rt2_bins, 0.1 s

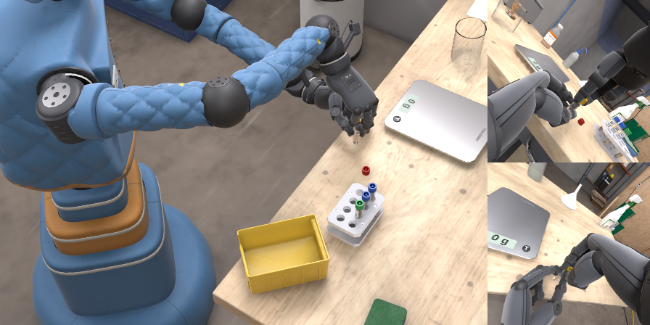R 660 -256 76, 1 0 -100, 46 -89 0, 5, tips 17 33 123, 24 52 123, 6 57 124, -14 43 57. L 656 -249 40, 3 -99 -10, -100 -3 0, 7, tips 16 -33 123, 24 -57 124, 6 -57 125, -14 -42 56. Camera 314 -1375 1409, 5 62 -78, 98 -17 -7

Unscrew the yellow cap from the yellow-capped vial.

0 128 128 128 128 128 128 255 128 128 128 128 128 128 128 128 128 128 128 128 128 128 128 128 128 128 255 128 128 128 128 128 128 128 128 128 128 128 128
